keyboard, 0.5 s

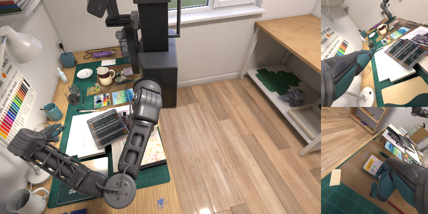R -320 881 1332, -3 99 11, 24 12 -96, 6, tips 17 32 107, 18 62 108, 6 43 74, -10 40 66. L -490 687 405, 1 100 0, 34 0 -94, 30, tips 56 -104 74, 27 -143 97, 4 -154 102, -18 -145 98. Base. Camera 1678, -3 75 67, 100 5 0

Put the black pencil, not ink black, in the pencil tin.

R> d2 f7 w103 i1 e2 x1
